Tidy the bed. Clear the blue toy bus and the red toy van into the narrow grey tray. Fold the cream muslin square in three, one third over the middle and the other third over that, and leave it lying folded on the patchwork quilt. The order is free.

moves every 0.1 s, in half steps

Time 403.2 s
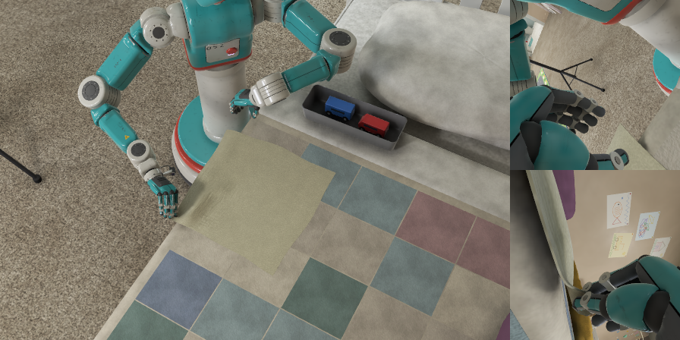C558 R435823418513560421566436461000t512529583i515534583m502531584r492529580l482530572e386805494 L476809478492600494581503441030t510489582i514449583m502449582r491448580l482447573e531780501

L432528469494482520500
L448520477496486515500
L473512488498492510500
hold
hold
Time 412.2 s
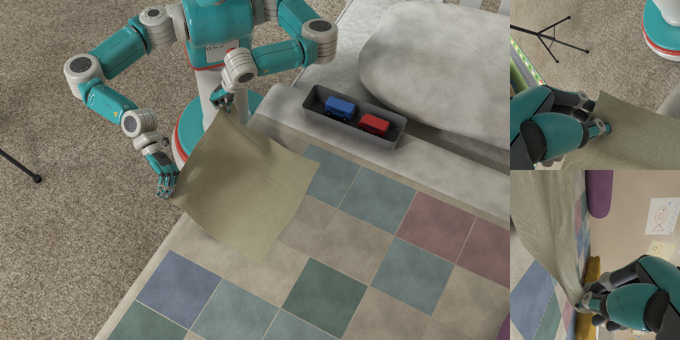C558 R436794416488576436583472451000t511531582i515533583m502533586r492529580l482530572e386777485 L468793471514595471583473452000t511465581i517456583m504460582r493472536l486472533e521766496

R500388504510500517500 L500392504510500517500
R496392506510500517500 L496396506509500516500
R494398507509500516500 L492402508509500516500e474464505
R491404509507500515500 L489408509507500515500e471460509
R487408510506500513500 L488412512507500515500
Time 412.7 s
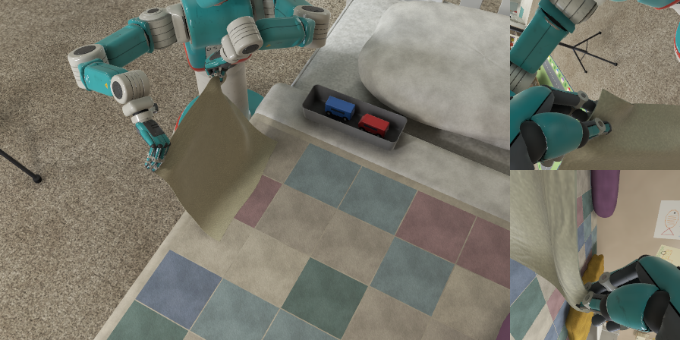C558 R434767418477578442586489450000t510532582i515533583m502535586r492529580l482530572e393765482 L466767472501598479586489450000t512464581i517456583m504460582r493472536l486472533e515756498

R485410511506500513500m504480486 L486416513506500513500
R485414511508500512500 L485418511508500512500
R489426509508500512500 L487428510507500510500
R491442509504500509500 L491444510504500509500
R494466507501500506500 L497468508502500505500
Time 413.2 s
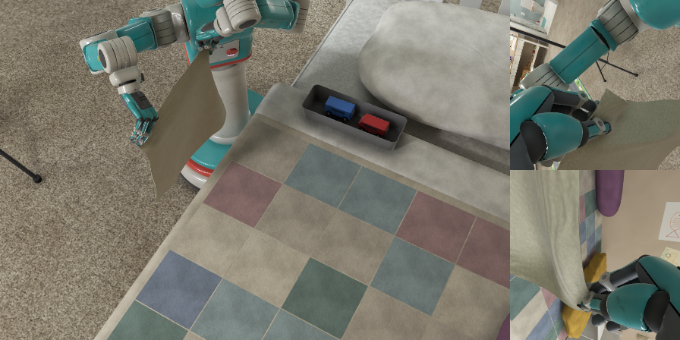C558 R430748420470579447586499450000t510532582i515533583m501535586r492529580l482530572e403753482 L462749475492598485587500450000t512464581i517456583m504460582r493472536l486472533e504747500

R498486505 L500488504
Rt509538464m504481487
R501500502i494474481 L502500504
hold
hold
